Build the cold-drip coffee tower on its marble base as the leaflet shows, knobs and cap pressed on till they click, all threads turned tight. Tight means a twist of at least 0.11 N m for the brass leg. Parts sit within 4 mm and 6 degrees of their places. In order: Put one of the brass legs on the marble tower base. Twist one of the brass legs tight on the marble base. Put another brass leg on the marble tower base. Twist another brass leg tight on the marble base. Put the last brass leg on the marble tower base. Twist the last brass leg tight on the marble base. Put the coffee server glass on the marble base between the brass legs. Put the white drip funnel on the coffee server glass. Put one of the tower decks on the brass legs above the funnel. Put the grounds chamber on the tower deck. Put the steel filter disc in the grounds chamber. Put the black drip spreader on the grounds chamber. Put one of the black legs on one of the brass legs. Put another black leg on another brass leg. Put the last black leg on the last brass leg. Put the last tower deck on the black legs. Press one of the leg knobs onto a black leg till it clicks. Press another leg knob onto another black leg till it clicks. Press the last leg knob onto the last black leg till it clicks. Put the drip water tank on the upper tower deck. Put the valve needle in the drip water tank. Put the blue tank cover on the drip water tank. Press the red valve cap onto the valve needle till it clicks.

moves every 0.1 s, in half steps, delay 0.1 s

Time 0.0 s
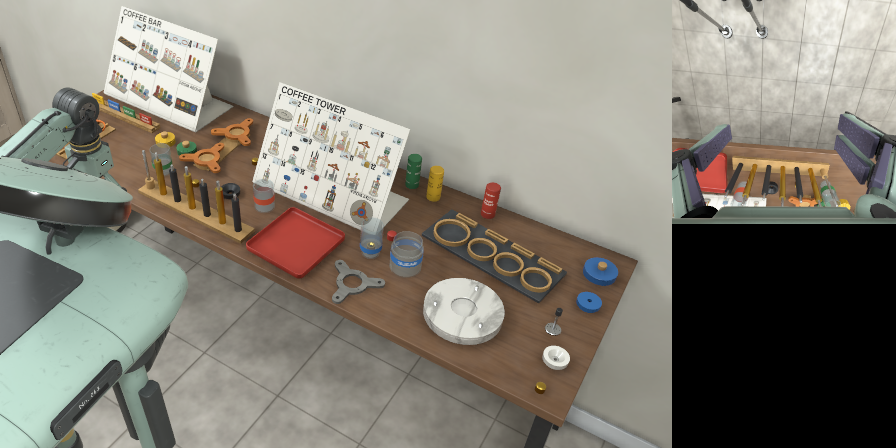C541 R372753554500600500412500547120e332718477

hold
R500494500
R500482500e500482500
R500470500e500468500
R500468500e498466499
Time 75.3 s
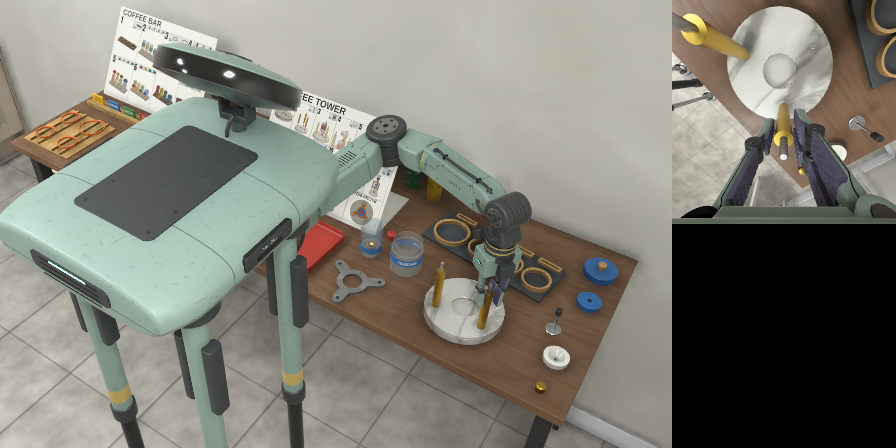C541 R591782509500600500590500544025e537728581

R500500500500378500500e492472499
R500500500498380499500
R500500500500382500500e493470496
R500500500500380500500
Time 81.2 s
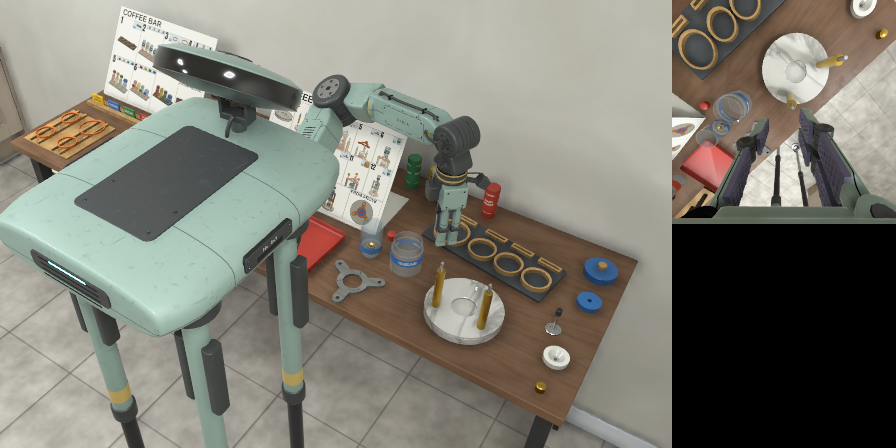C541 R562751532501600500526499403038e507712596

R380500593499400504500e322490527
R380500593499396504500e314494507
R377500596501390504500e306498486
R375500595501386504500e304500462
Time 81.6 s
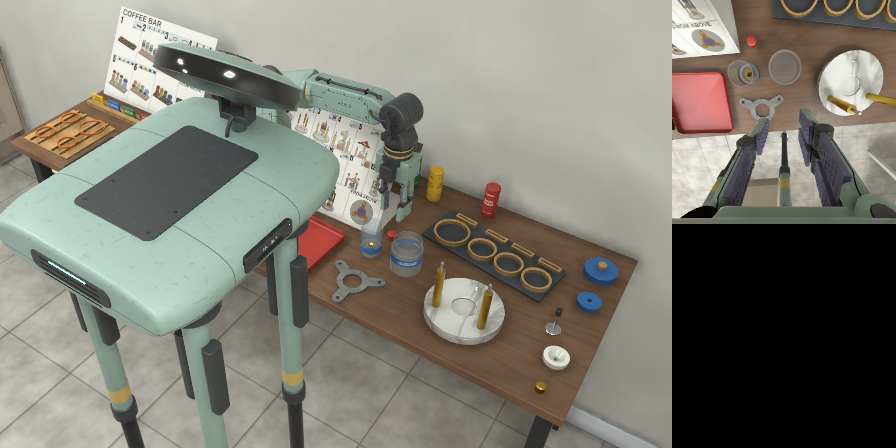C541 R536751552501600499585499447038e468710603

R376502593499384502500e310506438
R376502587499384502500e323510417
R375500584499382502500e343508397
R371500583501378503500e359506381
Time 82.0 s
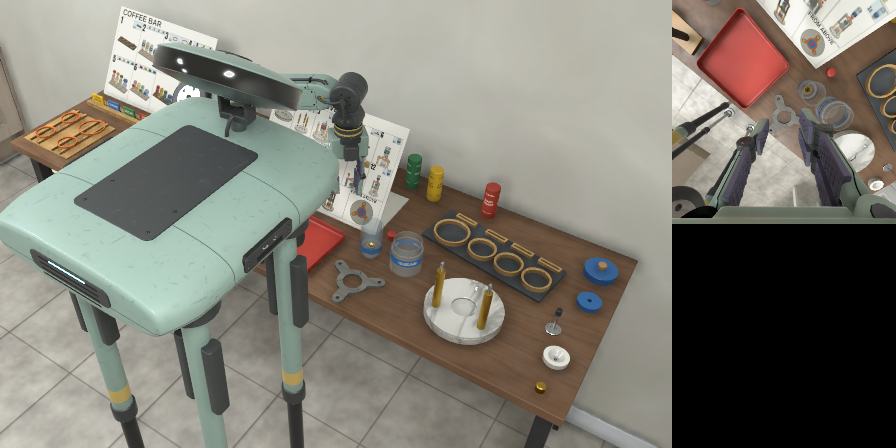C541 R510752571501600499596499529038e427712591

R367500582501378503500e379502371
R364500579499378502500e401500368
R366500573499380502500e426496374
R362500572501380503500e446490378
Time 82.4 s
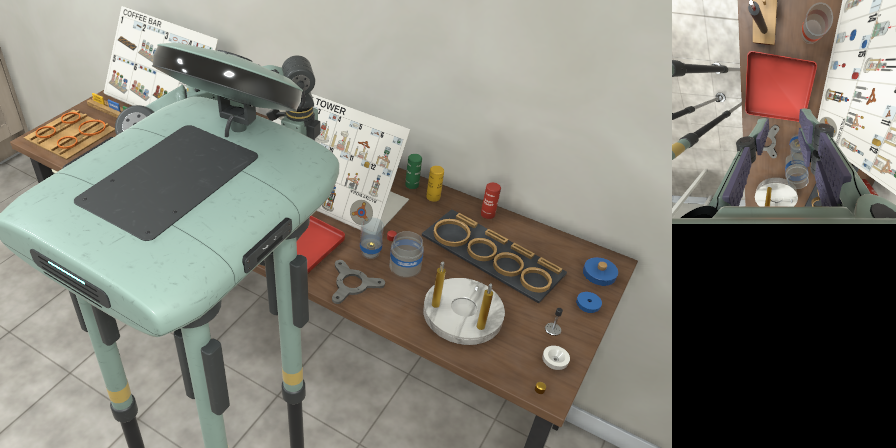C541 R478751590501600499525501597038e396713557

R363500568501384503500e465484391
R358500566501382503500e475494411
R359500562501388503500e481508439
R357502562501390503500e487508456
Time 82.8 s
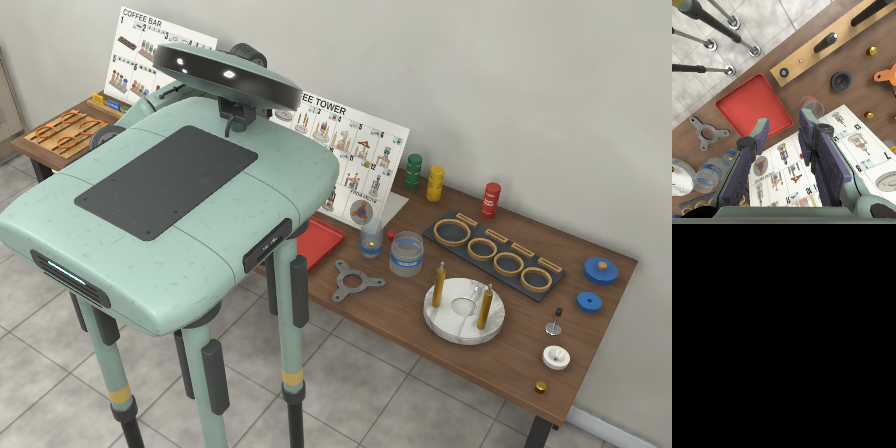C541 R452751602501600499453501588038e391712542

R359502560501394503500e492508472
R359502560501400503500e497502484
R354502563501402503500e497506501
R359506562501410503500e499506515
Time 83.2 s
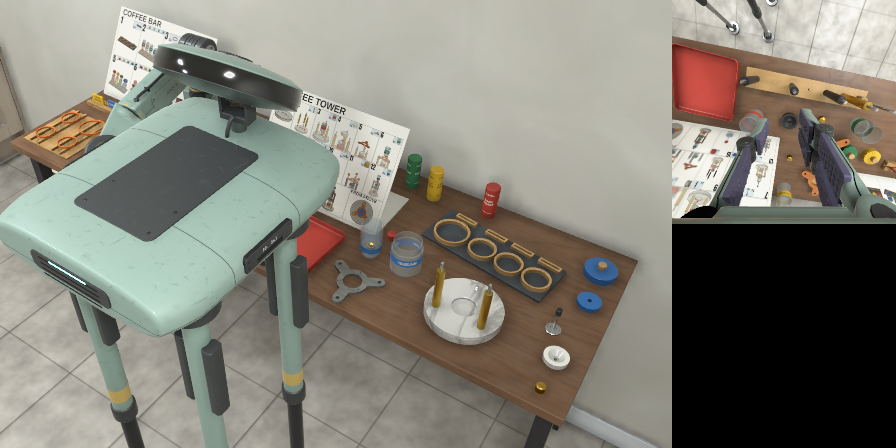C541 R422751615501600500405501531038e389713535

R361516561501414503500e502504524
R374526555501426504500e504506527
R391536548501438504500e502512530
R418548536501456503500e503508522
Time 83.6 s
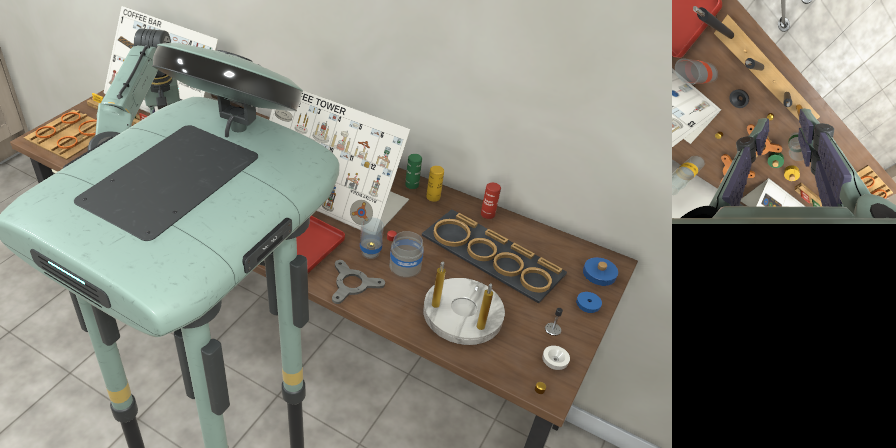C541 R395755627501600499404501473038e389715539

R443554525501470503500e500512513
R468548514501484503500e496516505
R487536508501494503500
R497522503
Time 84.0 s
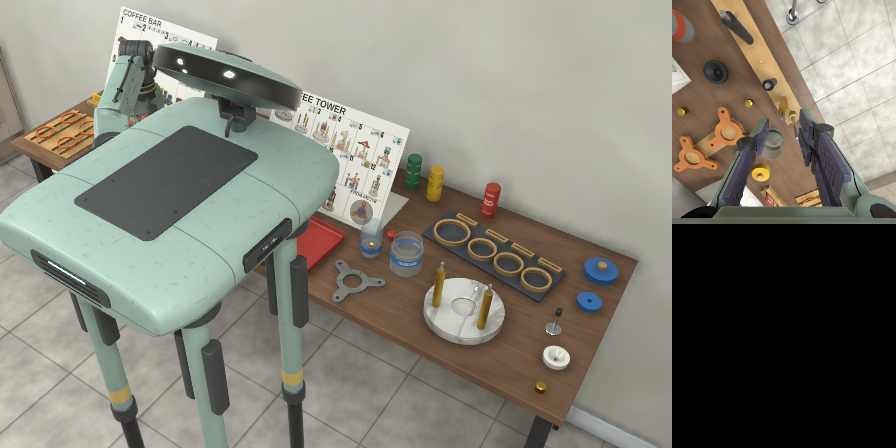C541 R384765632501600499411500455038e389718543

R500514500
hold
hold
hold
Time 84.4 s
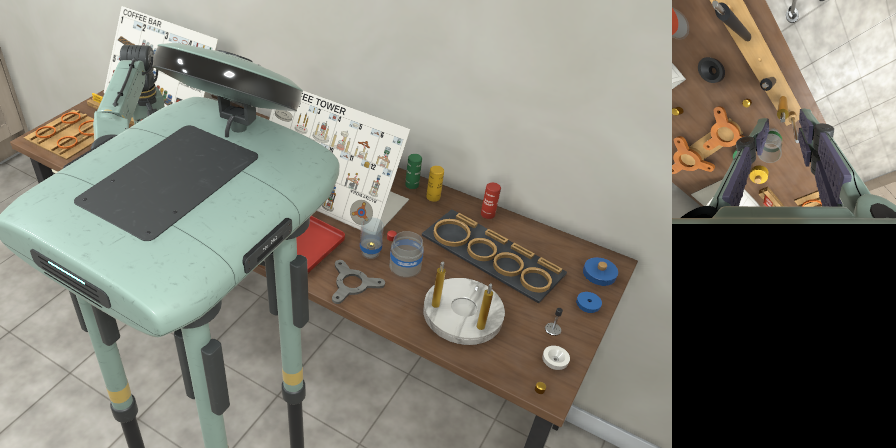C541 R384767632500600500411500455038e389719543

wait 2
R499512502
R501524504
R501546504
R501562503e492526497
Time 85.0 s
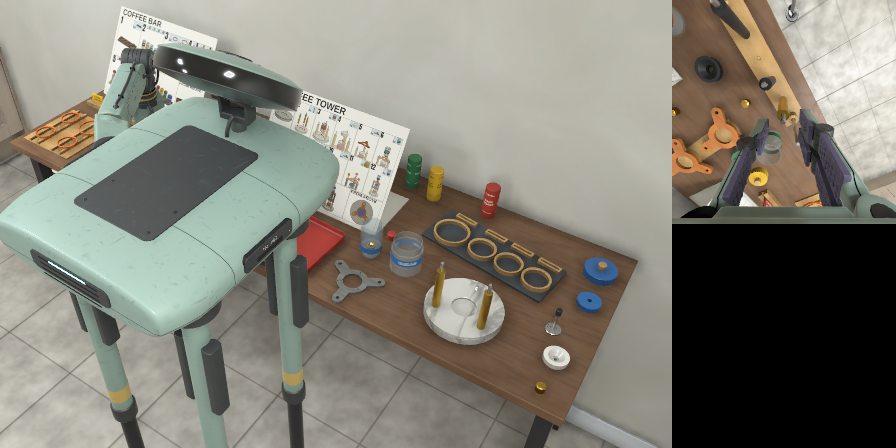C541 R384772633500600500411500455038e388722543

R501562503e493524496
R500554500e493524496
R500538500e495518496
R500524500500500500474
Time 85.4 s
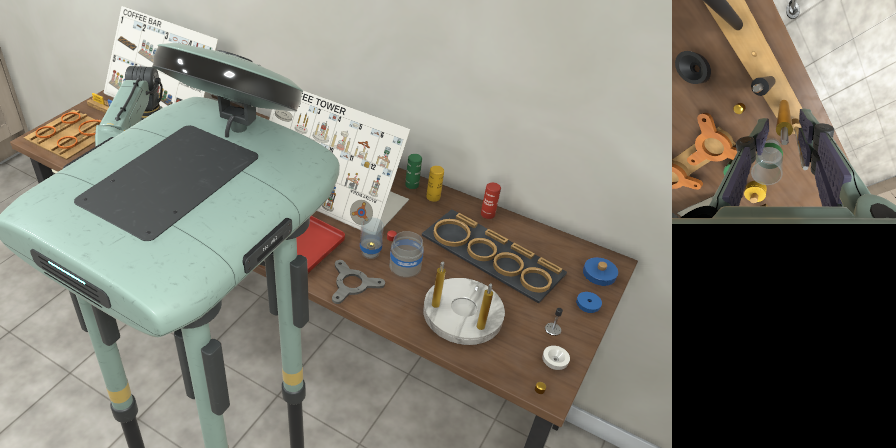C541 R384784633500600500411500455038e387727543

R500512500
R500506500
hold
hold
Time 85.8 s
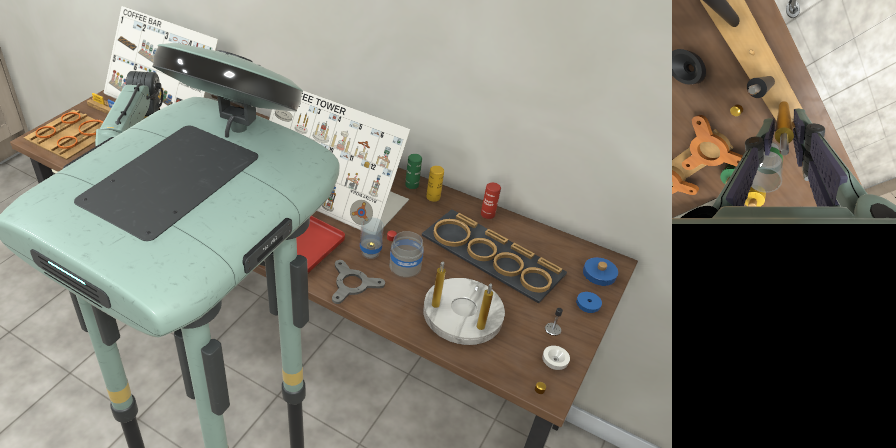C541 R384786633500600500411500455020e386727543

hold
R500484500
R500470500
R500462500
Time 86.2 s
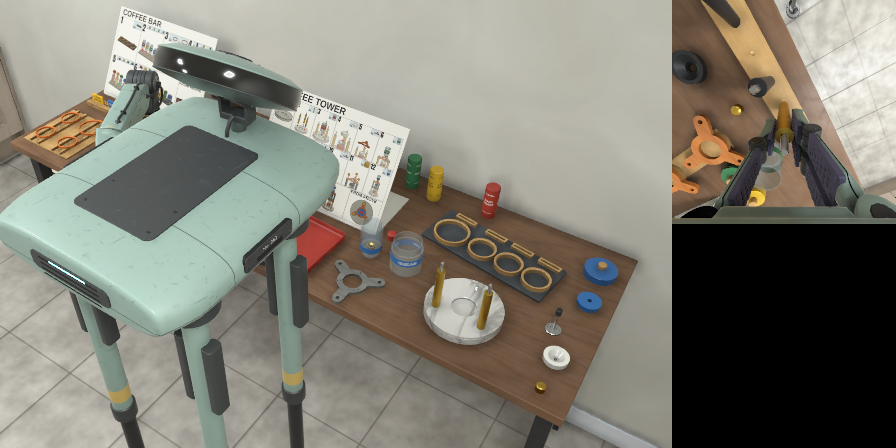C541 R384783633500600500411500455019e387726543

R500464500
R500476500
hold
hold
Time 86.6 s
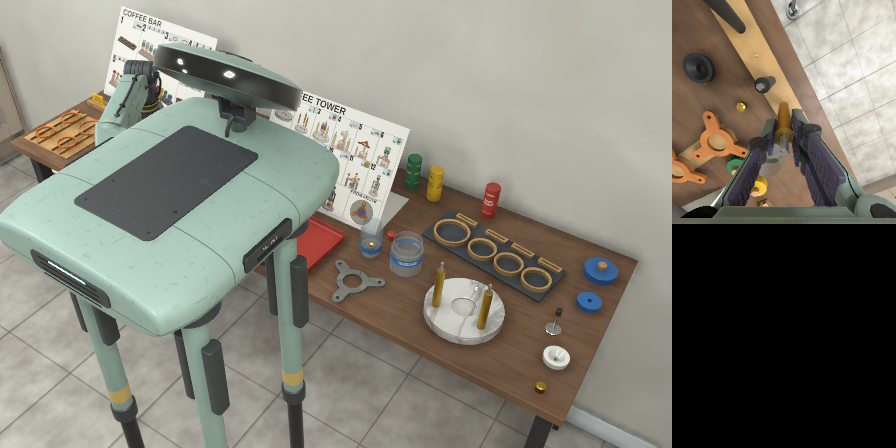C541 R384778633500600500411500455019e387724543

hold
R500484500
R503464499e506478500
R509434499e511462497
R520412496e515456501
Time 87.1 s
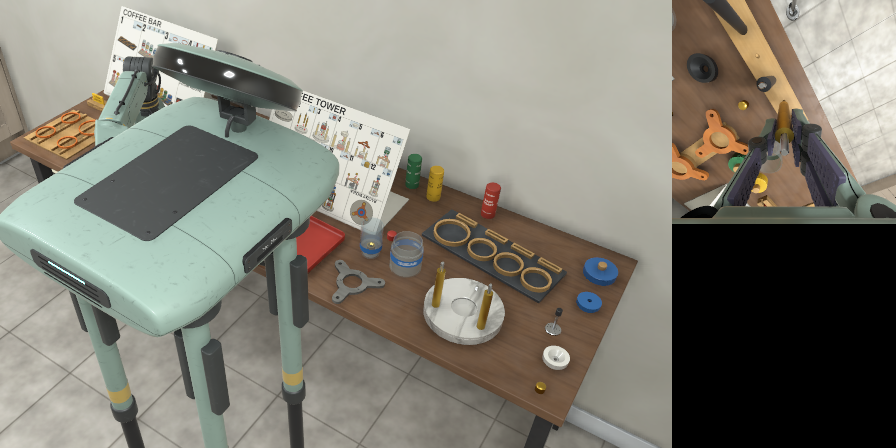C541 R384774633500600500411500455019e388722543

R542398495e518450502
R564398492e515464505
R590418488e510482508
R615440484500502500500e508490509
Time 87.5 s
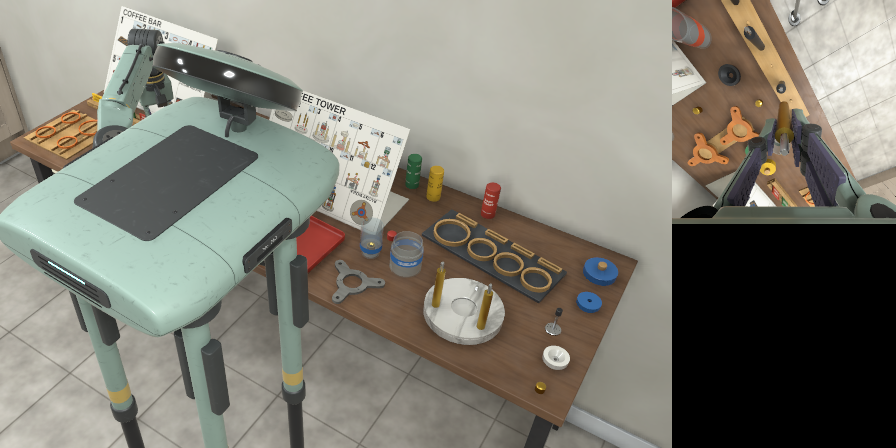C541 R395751631500600500411500455019e391712544

R628466482
R635486480499504497500e506500519
R640500479e508500526
R640508479499502497500e513492530
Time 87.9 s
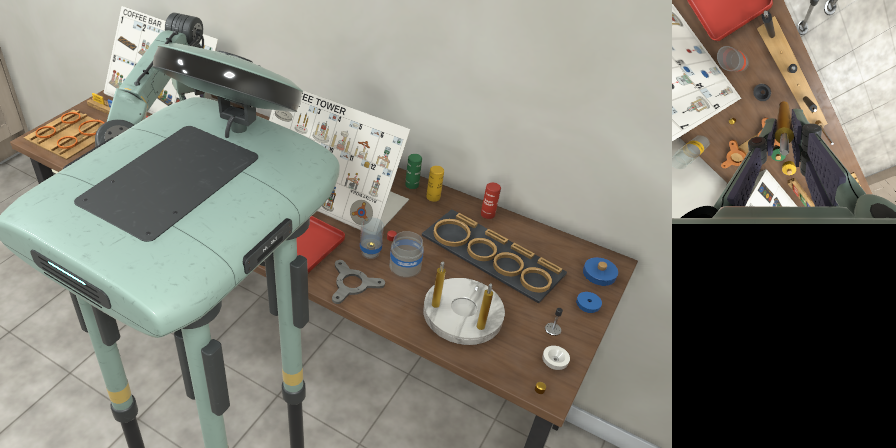C541 R423745627499600500410500457019e393711547

R642512480498502499500e517498544
R642512480499504497500e522500554
R637514481499504497500e528504562
R642512478501504498500
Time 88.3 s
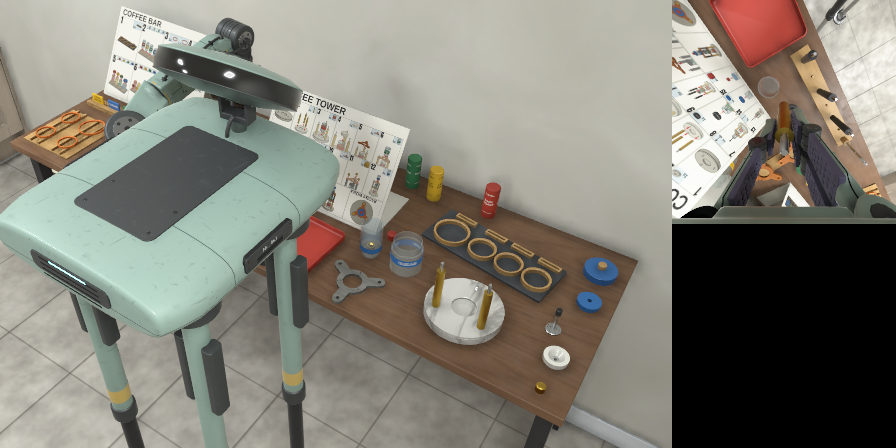C541 R449747623499600500409499458019e396710554

R639512475e543500573
R639512471501504498500e549506580
R632512464499504497500
R633512456499504497500
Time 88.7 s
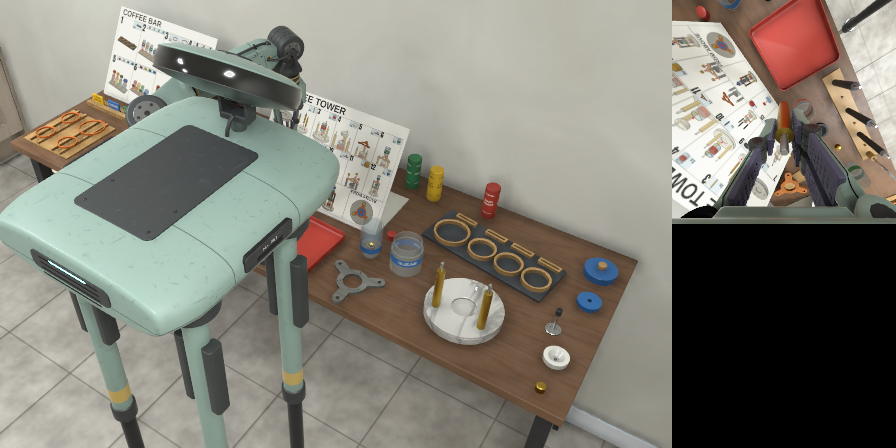C541 R483750617499600500408499461019e409709574

R632512447
R630512440501504498500e582498570
R623512436e585502567
R623512428499504497500e597512569
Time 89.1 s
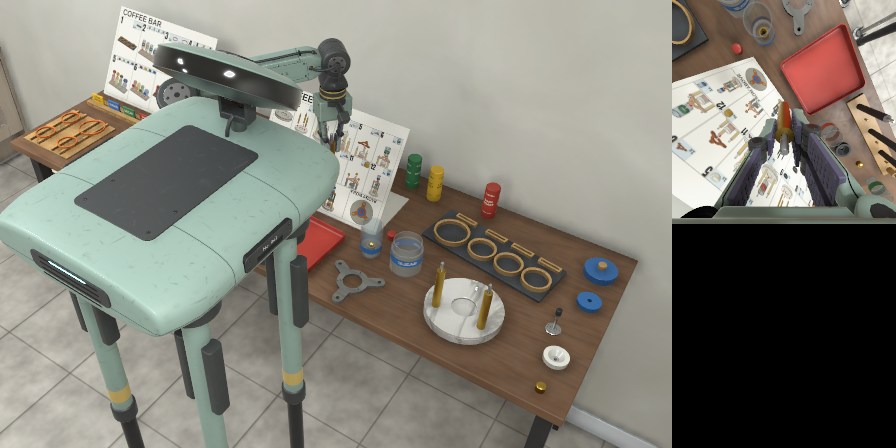C541 R510752605499600500407500463019e426707588

R617512421498504499500e604506560
R612512417498504499500e612514557
R611510413501504498500e618504544
R610510410501504498500e625508536
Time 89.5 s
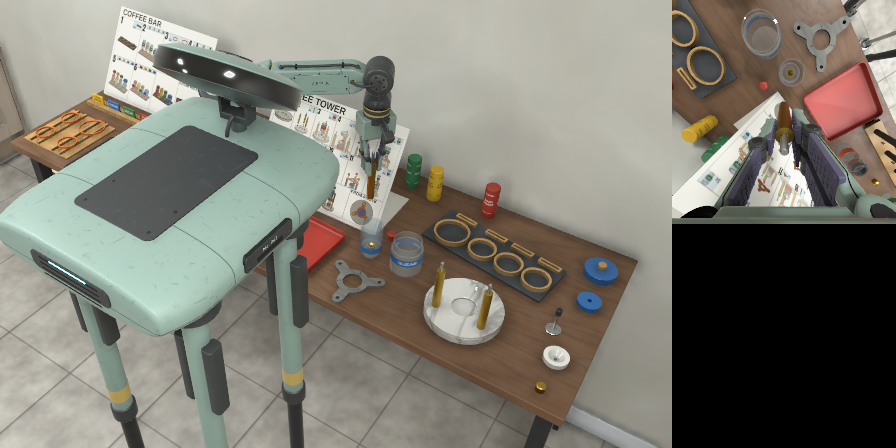C541 R535755588499600500406499466019e450708599

R610510410e632510527
R608512410499502497500
R608512410499504497500e640512503
R610512410e642518493
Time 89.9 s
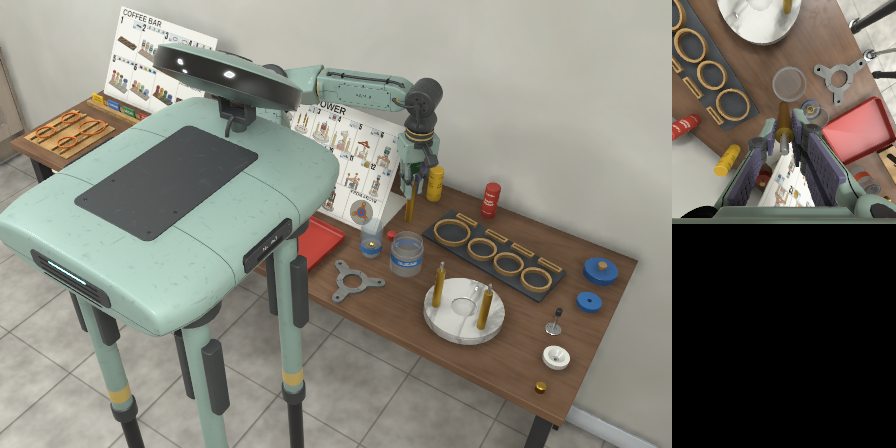C541 R555757571499600500405499468019e472709603

R608518412499502497500e635508476
R605526413501502498500e626502464
R596536421501502498500e613508460
R587546430499502497500e597518461
